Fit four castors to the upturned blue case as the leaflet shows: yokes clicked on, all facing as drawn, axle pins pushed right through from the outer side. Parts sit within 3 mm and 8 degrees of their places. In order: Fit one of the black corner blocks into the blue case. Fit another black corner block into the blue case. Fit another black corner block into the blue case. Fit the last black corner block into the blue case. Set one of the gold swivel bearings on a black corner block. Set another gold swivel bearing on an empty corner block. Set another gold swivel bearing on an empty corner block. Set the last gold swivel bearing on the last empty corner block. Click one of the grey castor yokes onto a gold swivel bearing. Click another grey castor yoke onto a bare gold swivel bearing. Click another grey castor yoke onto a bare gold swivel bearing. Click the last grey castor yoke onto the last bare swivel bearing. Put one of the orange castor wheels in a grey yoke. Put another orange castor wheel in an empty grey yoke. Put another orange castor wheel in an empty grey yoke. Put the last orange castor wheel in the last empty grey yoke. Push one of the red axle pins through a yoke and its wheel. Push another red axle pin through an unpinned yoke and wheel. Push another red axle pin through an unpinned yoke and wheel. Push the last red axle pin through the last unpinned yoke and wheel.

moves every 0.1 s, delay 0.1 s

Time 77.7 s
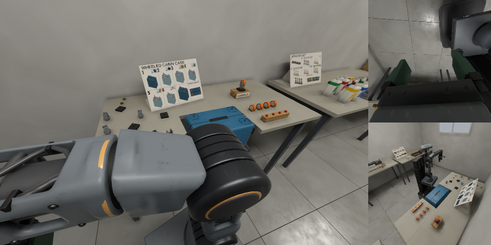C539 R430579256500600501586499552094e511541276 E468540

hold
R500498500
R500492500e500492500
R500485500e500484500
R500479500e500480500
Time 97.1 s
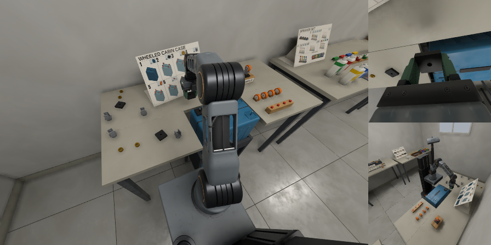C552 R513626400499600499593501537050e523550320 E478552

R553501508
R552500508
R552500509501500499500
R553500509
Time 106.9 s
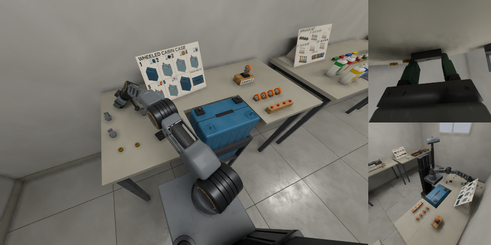C552 R394649408431571517476500403050e480595335 E478552

R500500500500500500490
R500500500500500500490
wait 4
R500493500
R501485500
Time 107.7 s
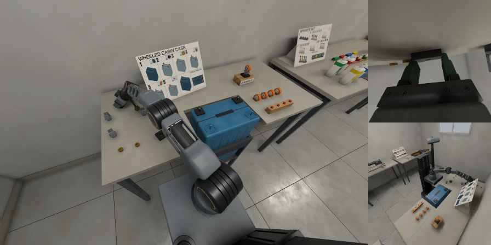C552 R394649408431571516476500403049e480595335 E478552

R502472499
R504463498500499500500
R511458495500496500500
R519460491500494500500
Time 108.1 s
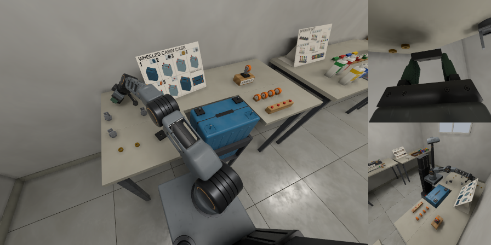C552 R396636407431571516478500403049e482588334 E478552

R529467486500492500500
R538478481500489500500
R546489478500487499500
R549497476499486499500
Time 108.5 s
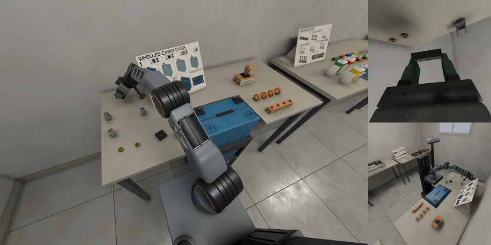C552 R410623400429570507491501400049e490571330 E478552

R549500475499485500500
R549501476500485500500
R550501476500485499500
R550501475499485499500
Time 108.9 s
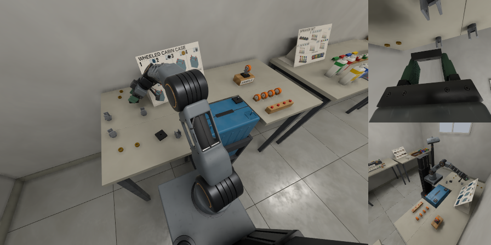C552 R435623388430571490516501401049e504556323 E478552

R550501476499485500500
R550500476500485500500
R550500476500485499500
R551501476499485499500
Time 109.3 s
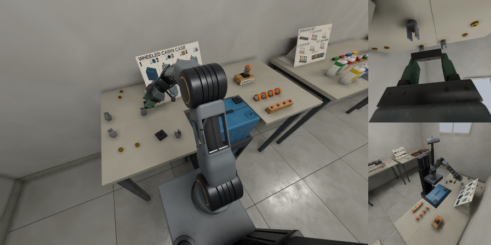C552 R454623379433570476534501406049e511551320 E478552

R552501478499484499500
R552501481500484500500
R553501483500484500500
R554501485499483499500
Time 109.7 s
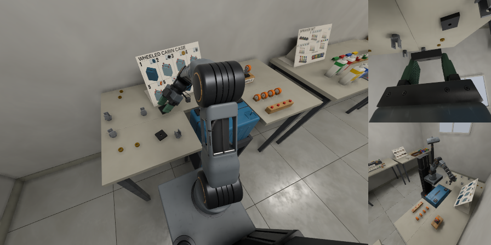C552 R480623368441571460557501418049e521547315 E478552

R555501488499482499500
R556501491500482500500
R556501494500482500500
R556501497500482499500
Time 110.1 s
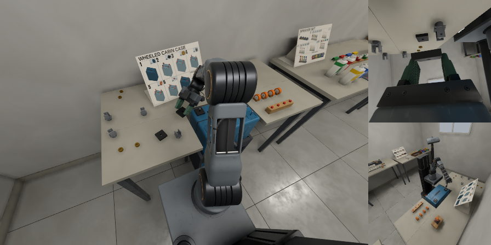C552 R501623364452571448574501433049e526547316 E478552

R557501500500482499500
R557501503500481499500
R556501506500481500500
R556501509500481500500
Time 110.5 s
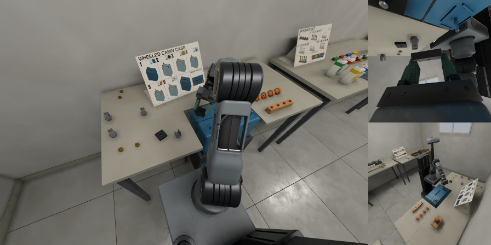C552 R525623364468571437589501455049e532550320 E478552

R556501512500481499500
R555501514500481499500
R555501517500481499500
R555502519500481499500
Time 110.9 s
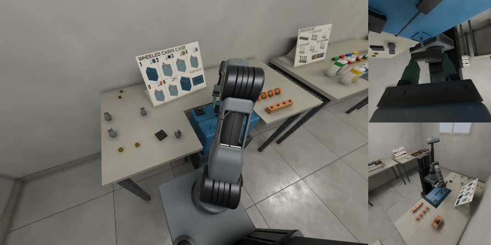C552 R550623370486571431598501481049e538556327 E478552

R554502519500480499500
R554501519500480500500
R554501520500481500500
R553502520500481499500
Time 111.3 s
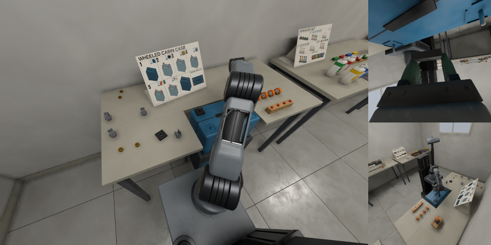C552 R573623378506571430600501510049e545565334 E478552

R548502518500483499500
R542501516500485499500
R530501512500489499500
R518501507500493499500
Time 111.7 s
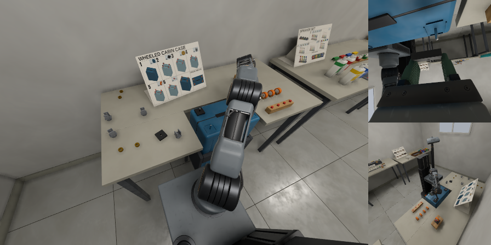C552 R593623385522571433595500532049e551575340 E478552

R509501503
R503501501500499500500
hold
hold
hold
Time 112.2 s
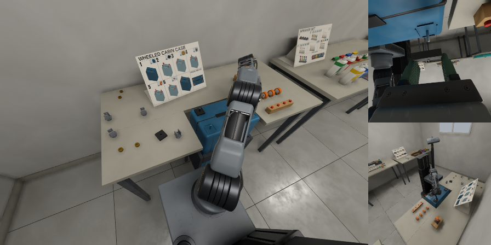C552 R596623386526571434593500536049e553578341 E478552

hold
R501502497
R503504492
R505506487
R506509484
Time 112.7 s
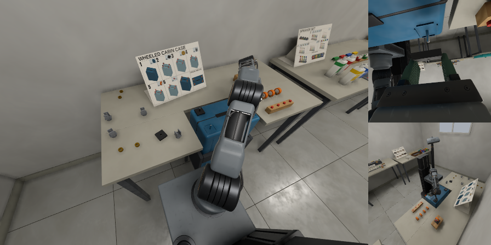C552 R597624384526570434593500536049e553576340 E478552

R507511484
R506512487
R504513491
R502513494
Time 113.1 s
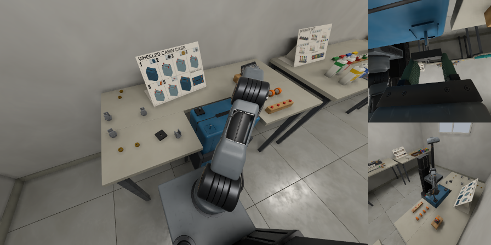C552 R600630377526570434593500536049e554571336 E478552

R501512497
R500512499
R500515500
R500517500
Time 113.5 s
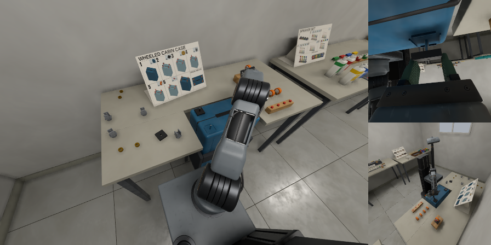C552 R600635376526570434593500536049e554572337 E478552

R500516500
R500513500
R500507500
hold
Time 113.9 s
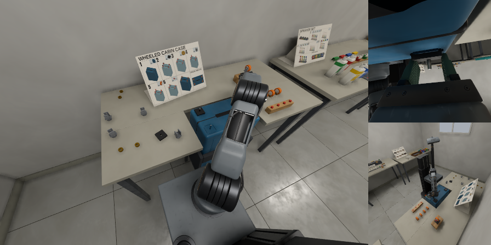C552 R600641376526570434593500536049e555575338 E478552

hold
R500502500500500501518
R500501500
hold
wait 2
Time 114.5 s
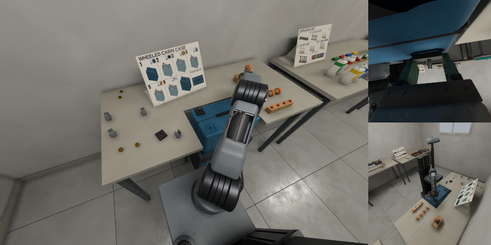C552 R600641376526570434593500536060e555575338 E478552

hold
hold
hold
R500493500
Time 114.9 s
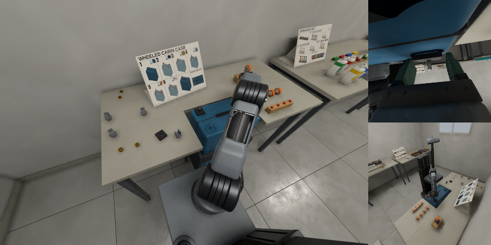C552 R600642376525570434593500536067e555575338 E478552

R500486500500500500503
R499480500
R496478499501500500500
R485482497503499501500
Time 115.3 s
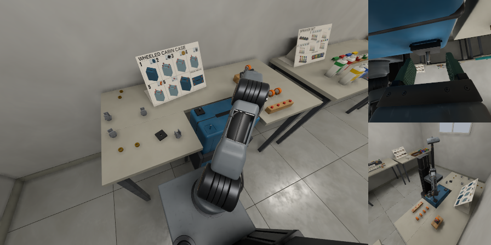C552 R600636376525571434593500536067e555573337 E478552

R472488494505498502500
R459493491506498502500
R452497489507497503500
R449499489508497504500
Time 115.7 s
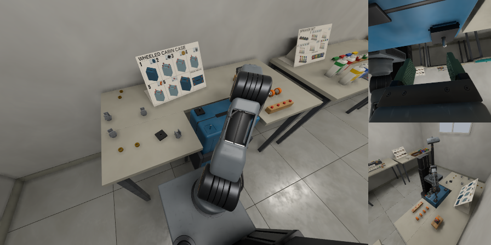C552 R589631374526575440592500539070e548562331 E478552

R448500489508497504500
R447501489508497505500
R447501489508497505500
R447500489508496505500
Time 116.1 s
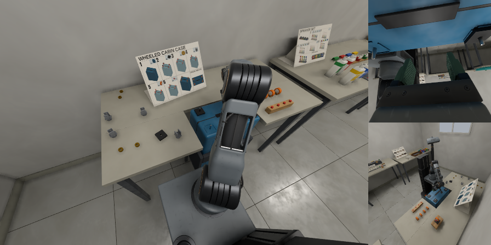C552 R566631369524584451590500544070e537551320 E478552

R447500489508496505500
R447501489508497505500
R447501489508497505500
R447500489508497505500
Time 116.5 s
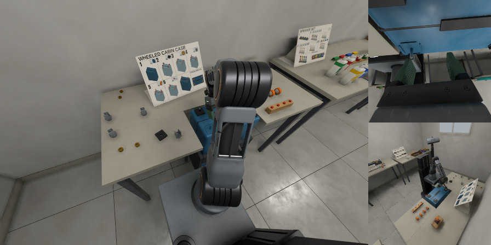C552 R543631364521590463587500549070e529544310 E478552

R447500489508496505500
R447500489508496506500
R447500489507497506500
R447501489507497506500
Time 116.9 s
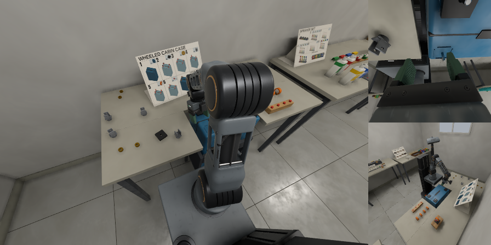C552 R519631359517596476584499554070e524540300 E478552

R446501490507496506500
R446501489507496506500
R447503489507497506500
R448507489507497506500
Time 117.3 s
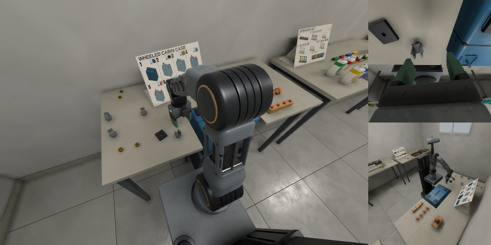C552 R496632354510599487581499559070e520539294 E478552

R449512490507496506500
R456519491506497506500
R466525494504498505500
R481523497502499503500
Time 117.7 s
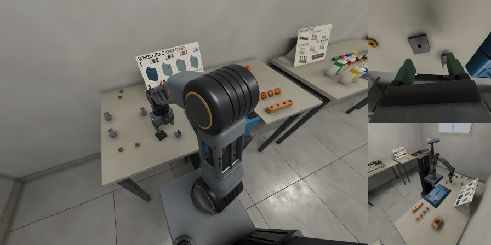C552 R475637350502600498578499563070e515540295 E478552

R492517499501499501500
R498508500
hold
hold
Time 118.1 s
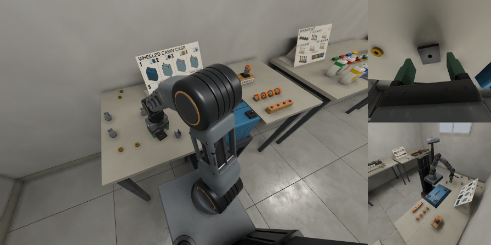C552 R469644349500600500577500564070e510541298 E478552

hold
hold
R501504499
R502508499
R501513499500499500500
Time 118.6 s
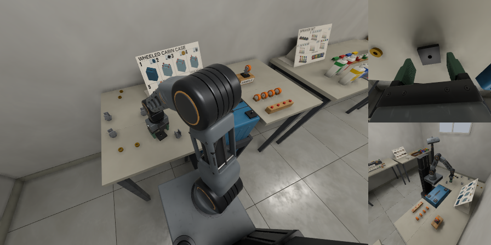C552 R470646349500600500577500564070e510541298 E478552

R501516499500499501460
R501515499500499500460
R501510500500500500460
R500504500500500500460
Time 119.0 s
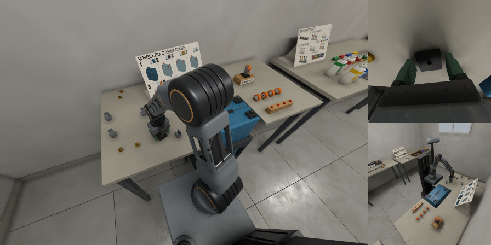C552 R470652348500600500576500565062e508543301 E478552

R500501500500500500460
R500500500501500500460
R500500500500500500490
R500500500500500500490
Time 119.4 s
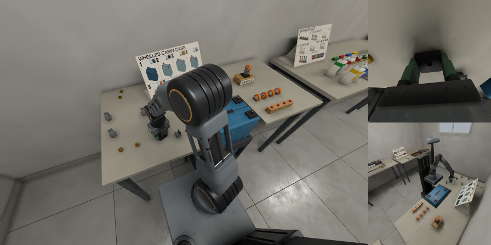C552 R470652348500600500576500565049e508543301 E478552

R500500501500500500490
hold
hold
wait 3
R500493500
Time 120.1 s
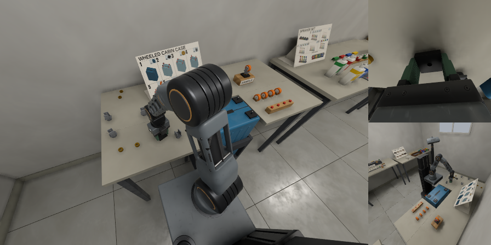C552 R470652348500600500576500565049e508543302 E478552

R500485500
R502473500
R505463500500501500500
R512458501500502500500
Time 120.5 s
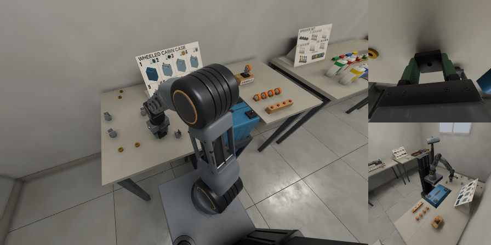C552 R470646348500600500576500565049e511541298 E478552

R520460503500503500500
R533469505500505500500
R544479506500506500500
R550489507500507499500
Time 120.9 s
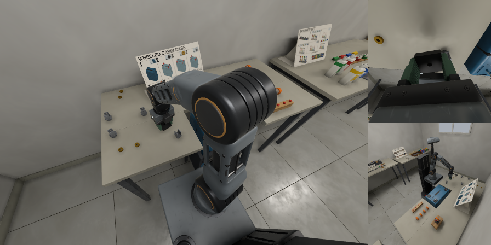C552 R480629350499600501579500561049e520538288 E478552

R553497507500508499500
R555501507500508499500
R555501507500508499500
R555501507500508499500
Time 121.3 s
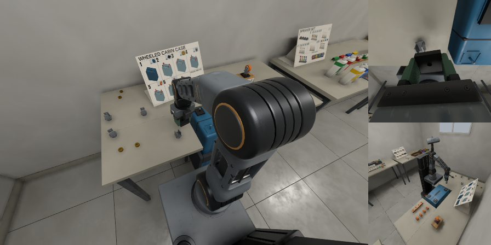C552 R503626352499600500586501551049e526537281 E478552

R554501507500508499500
R551501507500507499500
R545501506500507499500
R532501504500505499500
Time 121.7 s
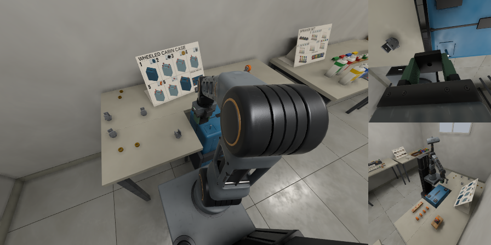C552 R526626355499600500591501541049e528536281 E478552

R520500503500503499500
R510500502
hold
hold
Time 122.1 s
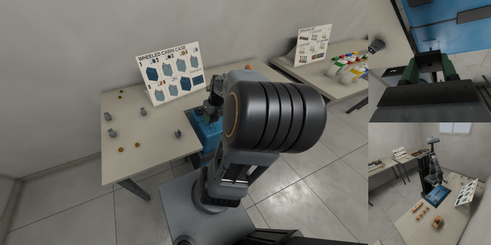C552 R536626356500600500593500536049e528537282 E478552

hold
hold
R500504498
R501508496
R503512496
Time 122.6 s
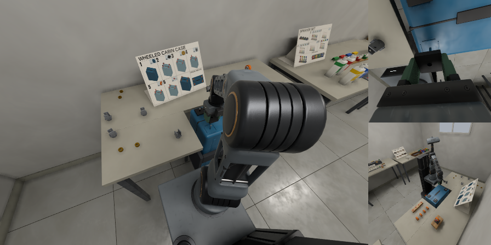C552 R536627356500600500593500536049e528537282 E478552

R503516495
R502516496
R501515498
R500513499
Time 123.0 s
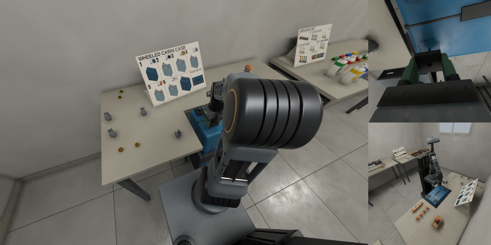C552 R537634354500600500593500536049e529537284 E478552

R500513499
R500515500
R500517500
R500515500
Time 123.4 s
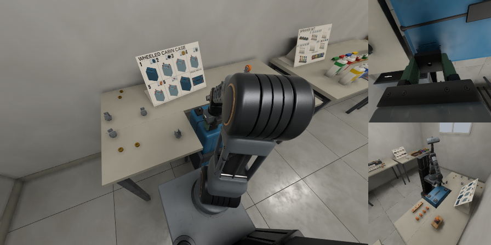C552 R537640354500600500593500536049e529537288 E478552

R500512500
R500507500
hold
hold
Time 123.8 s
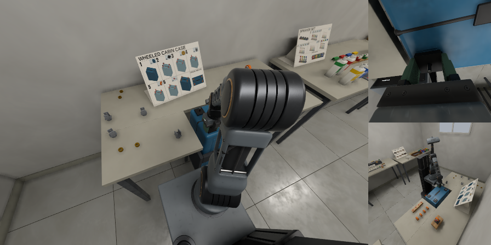C552 R537645354500600500593500536049e530538292 E478552

R500501500500500500518
hold
R500500500
hold
hold
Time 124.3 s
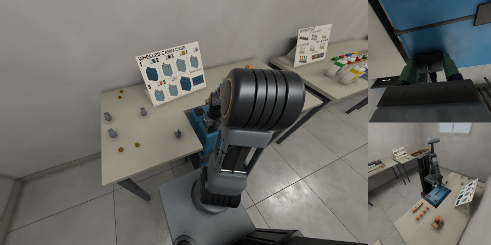C552 R537645354500600500593500536060e530538292 E478552

hold
R500500500
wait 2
R500494500
R500487500500500500475
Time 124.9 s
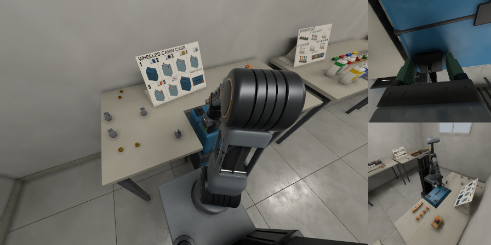C552 R537645354500600500593500536067e530538292 E478552

R500480500
R497477499
R485481497
R472488494
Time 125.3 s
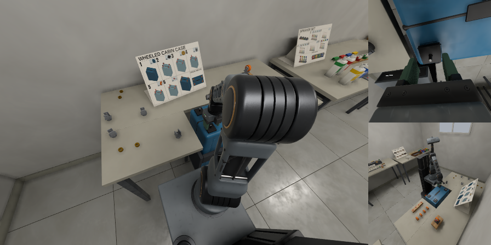C552 R535636353500600500593500536049e529537286 E478552

R461493491
R454496488
R450499487
R449500487
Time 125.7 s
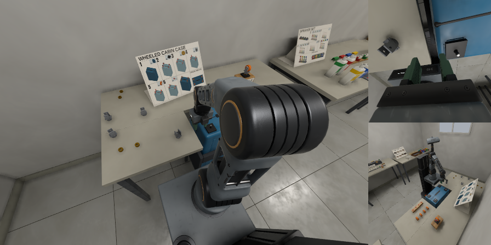C552 R518633349501600500593499536042e527536280 E478552

R448500488
R448501488
R448501487
R448500487
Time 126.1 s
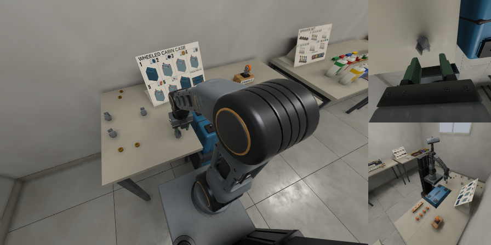C552 R495633344501600501593499536042e526537280 E478552

R448500487
R449501487
R449501487
R448500488
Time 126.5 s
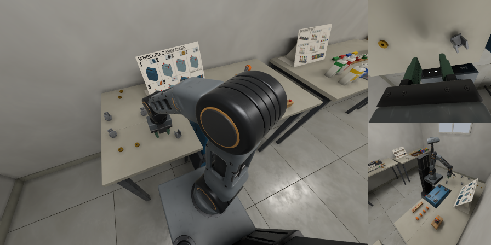C552 R472633338501600501593499536042e521537285 E478552

R448500488499500501500
R448501488
R448502487
R448504487
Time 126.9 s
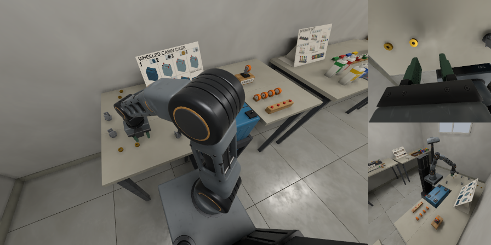C552 R450633333501600500593499536042e510540290 E478552

R449507488
R451512488
R458519490
R468524492
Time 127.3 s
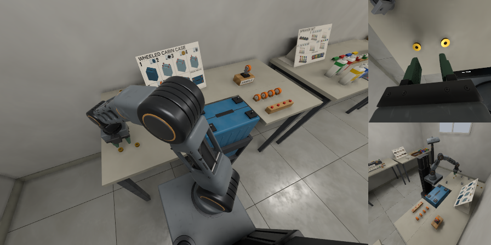C552 R428637328501600500593499536042e495546294 E478552

R481522496
R492517499
R498509500
hold
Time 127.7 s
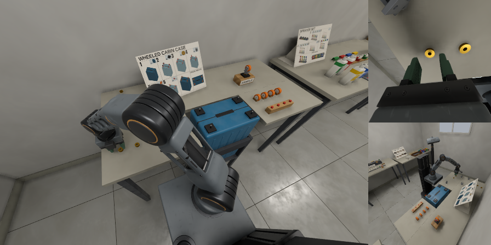C552 R421645326500600500593500536042e486551296 E478552

hold
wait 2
R500503501
R500507502500499500500
R500513502
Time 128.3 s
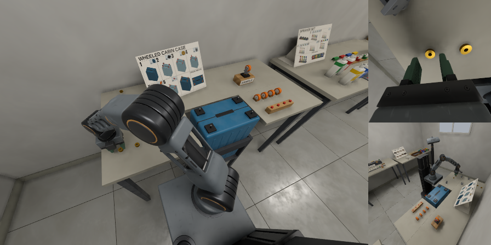C552 R421646327500600500593500536042e486552296 E478552

R500517502500500500460
R501514501500500500460
R501510500500500500460
hold
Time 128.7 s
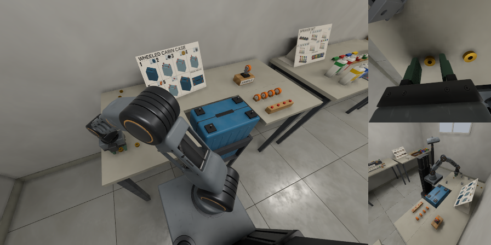C552 R421652327500600500593500537042e483554297 E478552

R500501500500500500460
hold
hold
hold
